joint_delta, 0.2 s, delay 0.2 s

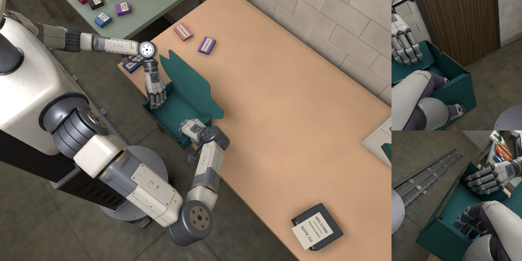R joints 17 65 -54 104 -76 51 94, 338 -240 844, -1 12 -99, -9 99 12, 56, tips 15 12 124, 21 82 125, 4 82 125, -12 83 122, -27 84 109. L joints 26 24 -57 85 -91 76 120, 319 13 827, -43 -9 -90, 21 96 -20, 3, tips 19 -55 122, 21 -76 125, 4 -71 125, -13 -66 121, -27 -68 109. Torso joints 816. Camera 140 -618 1933, 20 33 -92, 75 -66 -7

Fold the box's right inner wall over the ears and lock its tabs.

R510489490488474511505500t500500500i500500500m501500500r500501500l500500500 L509483492456511523502497t499485492i500514498m500505499r500501500l499500500 T499
